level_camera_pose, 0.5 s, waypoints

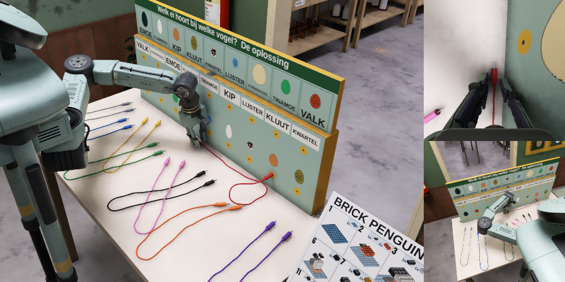R -51 896 1281, 15 98 14, 75 -21 63, 25. Base. Camera 922, 0 58 82, 100 0 0
R487724570515598514575479563025 B500500500

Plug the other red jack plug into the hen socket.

R487725570515598514575479563000
